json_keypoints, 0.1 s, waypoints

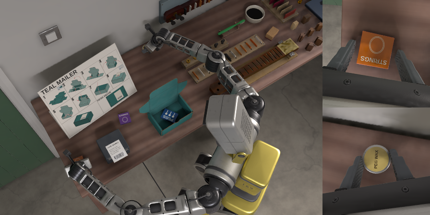R 692 -409 42, 50 -4 -86, -9 -100 0, 48. L 653 306 17, 39 -30 -87, -61 -79 0, 72. Base. Camera 80 569 1638, 21 -39 -90, -88 -48 1
{"right": {"points": [632.1, -403.8, 145.5, 695.3, -375.4, 41.8, 689.0, -442.9, 41.6]}, "left": {"points": [605.5, 341.7, 121.1, 624.5, 269.0, 16.9, 680.6, 342.1, 16.8]}, "base": [0.0, 0.0, 0.000]}

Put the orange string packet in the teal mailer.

{"right": {"points": [632.2, -403.7, 145.6, 695.0, -377.3, 41.7, 689.3, -441.0, 41.8]}, "left": {"points": [605.6, 341.9, 121.8, 627.1, 272.3, 17.5, 678.3, 339.2, 17.5]}, "base": [0.1, 0.0, 0.000]}
